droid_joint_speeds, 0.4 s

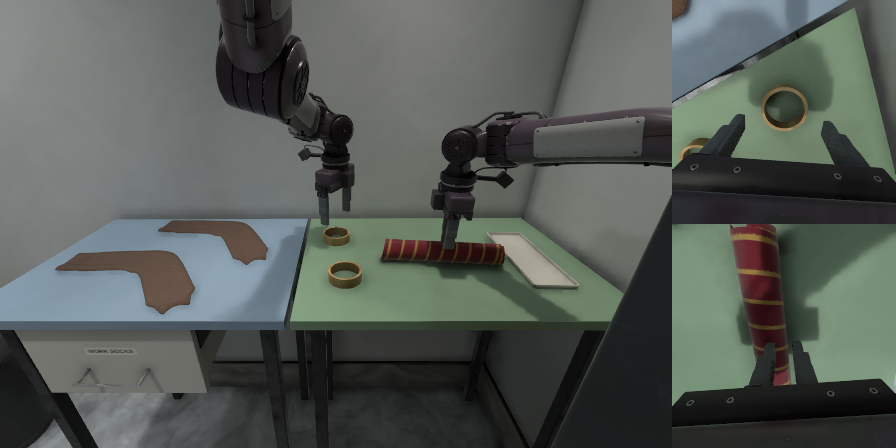R joints 9 1 -24 74 -30 -81 -32, 443 -56 64, 0 0 -100, -100 8 0, 20. L joints 31 9 -13 48 -49 -71 -66, 561 196 78, 0 0 -100, 86 -50 0, 92. Torso joints 917. Base. Camera -157 167 379, 91 4 -42, 4 -100 -1

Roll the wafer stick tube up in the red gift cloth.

[0.25, -0.06, 0.03, -0.35, 0.02, 0.10, -0.07, 0.82, 0.01, 0.00, 0.00, -0.01, 0.01, 0.00, -0.01, 0.16, 0.000, 0.000, 0.000, 0.000]
